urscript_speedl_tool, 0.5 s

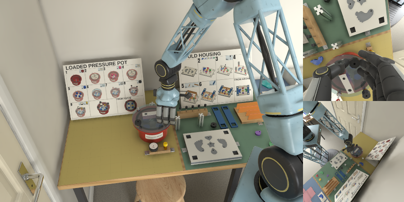R 43 833 889, 0 100 -1, -24 -1 -97, 27, tips 0 -24 176, 30 22 178, 0 26 179, -30 23 178. Camera 974, -3 64 77, 100 4 0

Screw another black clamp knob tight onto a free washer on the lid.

speedl(in_tool([0.002, 0.000, 0.000, 0.00, 0.00, 0.90]), a=5)
rq_move(240)
set_thumb([0.000, 0.041, -0.019])
set_index([0.000, -0.022, -0.008])
set_middle([0.000, -0.018, -0.009])
set_ring([0.000, -0.016, -0.007])
